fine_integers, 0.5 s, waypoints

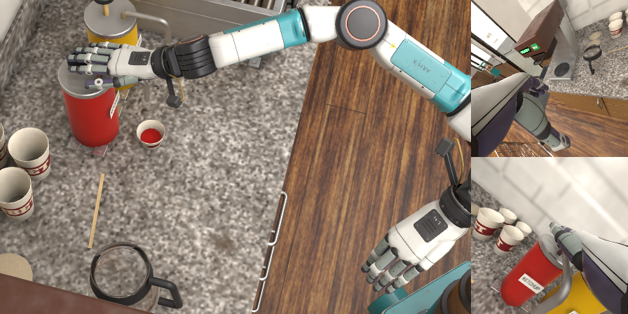R 635 -692 196, 28 -25 -93, 70 -61 38, 30, tips 55 104 74, 28 143 89, 4 154 91, -18 146 87, -39 120 81. L 447 -48 432, 0 0 -100, -100 0 0, 93, tips 15 10 122, 21 -103 119, 4 -105 123, -13 -106 119, -28 -102 98. Camera 966 190 1556, -30 -40 -87, -86 51 6
63539,-69221,19592,25310,11551,2255,2977,5491,10374,7394,2793,14288,8866,357,15415,9057,-1821,14560,8715,-3933,11995,8131,44711,-4847,43220,22224,-22194,32,9310,1500,972,12202,2125,-10340,11906,399,-10493,12290,-1254,-10560,11937,-2836,-10151,9842

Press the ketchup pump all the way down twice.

63270,-69412,22271,25809,11693,1955,2055,5502,10367,7397,2520,13671,9662,620,14057,10660,-1697,13548,9974,-3942,11996,8128,44886,-5060,43158,22227,-22197,2,9310,1500,972,12202,2125,-10340,11906,399,-10493,12290,-1254,-10560,11937,-2836,-10151,9842
